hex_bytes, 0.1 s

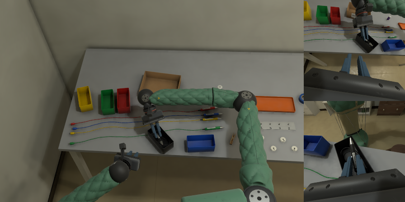R -54 1512 886, 26 66 -70, -94 0 -35, 13. L -166 1403 720, 20 67 72, 96 0 -27, 20. Camera 2349, -5 81 59, 100 6 0

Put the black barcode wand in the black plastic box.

7F67F781A80978880AFEF800800800800800800D29
